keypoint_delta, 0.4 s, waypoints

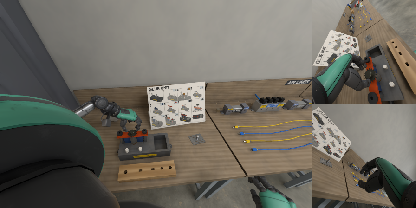R 344 483 119, 31 71 64, 12 -69 71, 19, tips 15 30 124, 24 64 125, 6 64 125, -10 40 66, -22 39 59. L -129 483 374, -1 100 -2, -94 -2 -34, 38, tips 15 -20 124, 24 -73 125, 6 -73 125, -10 -41 64, -22 -39 57. Base. Head 34 40. Camera 667, 0 64 77, 100 0 0

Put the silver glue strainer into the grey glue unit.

R500500500500503496501497503r500500500l500500500 L497467482505502534505494534t500500500i500499500m500500500r501500501l501500502 B500500500 E500500
